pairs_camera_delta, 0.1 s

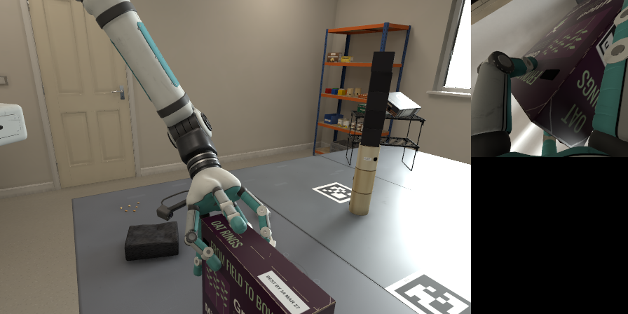R 3 154 466, 37 82 -44, 87 -14 48, 64, tips 0 -40 147, 111 -36 131, 23 32 147, -24 32 147, -110 -36 132. Camera 607, 2 -95 -31

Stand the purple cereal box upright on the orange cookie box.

position x=+0 y=+0 z=+0 grip=-16 thumb thumb_x=+0 thumb_y=+19 thumb_z=-8 index index_x=-1 index_y=+0 index_z=+1 middle middle_x=-9 middle_y=-12 middle_z=-6 ring ring_x=+9 ring_y=-13 ring_z=-6 little little_x=+1 little_y=+0 little_z=+0
